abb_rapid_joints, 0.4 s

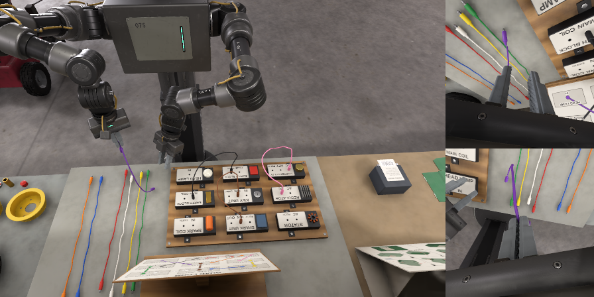R joints 117 19 -115 115 -66 17 -22, 469 -144 330, -1 0 -100, 43 -90 0, 2. L joints 89 7 -109 113 -58 -29 145, 460 -17 185, 30 -29 -91, 70 71 0, 25. Torso joints 905. Base. Camera 1060 174 1032, -61 3 -79, 5 100 0
T_ROB_R: MoveAbsJ [117.0,19.5,-114.8,114.6,-65.8,17.3,-22.1], vmax, fine, tool0;
T_ROB_R: g_MoveTo 2.3;
T_ROB_L: MoveAbsJ [88.9,7.2,-109.3,112.8,-58.4,-29.2,145.2], vmax, fine, tool0;
T_ROB_L: g_MoveTo 24.8;
Set_torso [905.1];
Set_base [0.0,0.0,0.0];

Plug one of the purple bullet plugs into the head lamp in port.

T_ROB_R: MoveAbsJ [117.9,19.5,-114.4,114.9,-66.0,17.8,-21.8], vmax, fine, tool0;
T_ROB_R: g_MoveTo 0.4;
T_ROB_L: MoveAbsJ [77.4,-0.8,-114.9,94.9,-47.8,-33.2,133.1], vmax, fine, tool0;
T_ROB_L: g_MoveTo 70.3;
Set_base [0.1,0.0,0.0];
